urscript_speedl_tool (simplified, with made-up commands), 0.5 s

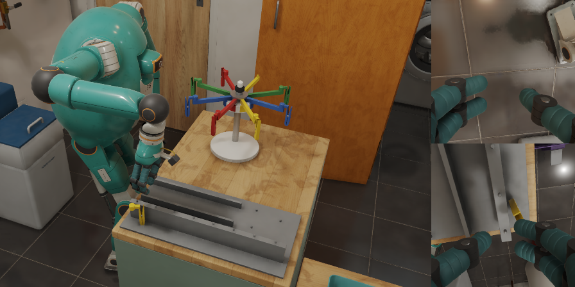R -145 791 911, -11 99 -2, -42 -6 -91, 21, tips 0 -20 146, 12 18 146, -12 18 147. L -272 1457 1900, -8 100 -6, -43 -8 -90, 30, tips 0 24 146, 12 -23 147, -12 -23 147. Base. Camera 1829, 3 58 81, 100 -5 0

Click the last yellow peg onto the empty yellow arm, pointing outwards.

right: speedl(in_tool([-0.014, 0.036, 0.022, -0.03, 0.00, -0.14]), a=5)
right: rq_move(213)
right: set_thumb([0.000, 0.000, 0.000])
right: set_index([0.000, 0.000, 0.000])
right: set_middle([0.000, 0.000, 0.000])
left: speedl(in_tool([0.000, 0.000, 0.000, 0.00, 0.00, 0.00]), a=5)
left: rq_move(193)
left: set_thumb([0.000, 0.000, 0.000])
left: set_index([0.000, 0.000, 0.000])
left: set_middle([0.000, 0.000, 0.000])
set_base([0.000, 0.000, 0.000])
